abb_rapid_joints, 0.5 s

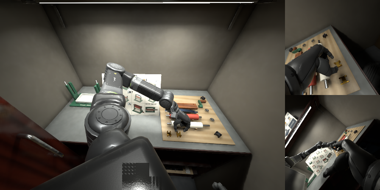R joints -31 12 -3 139 -87 58 -162, 197 -20 182, -28 96 6, 96 27 3, 96, tips 15 -12 123, 21 106 124, 4 106 125, -13 107 122, -28 104 102. L joints 75 77 -100 122 74 -32 23, 361 231 57, -13 -22 -97, -87 50 0, 20, tips 15 -22 124, 15 -72 126, 6 -43 75, -10 -40 67, -21 -39 59. Torso joints 388. Base. Head 63 41. Camera 27 77 588, 34 67 -66, 89 -45 0
T_ROB_R: MoveAbsJ [-31.2,11.9,-2.6,139.0,-86.6,58.1,-162.2], vmax, fine, tool0;
T_ROB_R: g_MoveTo 96.0;
T_ROB_R: Set_thumb [15.0,-12.0,123.1];
T_ROB_R: Set_index [21.1,105.7,124.2];
T_ROB_R: Set_middle [4.0,106.3,125.3];
T_ROB_R: Set_ring [-12.5,106.7,121.6];
T_ROB_R: Set_little [-28.1,104.4,102.2];
T_ROB_L: MoveAbsJ [75.1,77.0,-99.5,122.3,74.4,-32.3,22.8], vmax, fine, tool0;
T_ROB_L: g_MoveTo 19.9;
T_ROB_L: Set_thumb [15.1,-22.4,124.4];
T_ROB_L: Set_index [15.1,-71.6,125.7];
T_ROB_L: Set_middle [6.2,-43.1,74.6];
T_ROB_L: Set_ring [-9.9,-40.3,66.5];
T_ROB_L: Set_little [-21.5,-39.1,59.3];
Set_torso [387.9];
Set_base [0.0,0.0,0.0];
Set_head [63.0,41.3];

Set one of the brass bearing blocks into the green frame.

T_ROB_L: MoveAbsJ [70.8,75.0,-100.9,120.8,69.0,-28.5,25.4], vmax, fine, tool0;
T_ROB_L: g_MoveTo 20.3;
T_ROB_L: Set_thumb [14.8,-21.5,124.1];
T_ROB_L: Set_index [15.0,-71.2,125.0];
T_ROB_L: Set_middle [6.2,-43.2,74.8];
T_ROB_L: Set_ring [-9.9,-40.3,66.8];
T_ROB_L: Set_little [-21.4,-39.2,59.3];
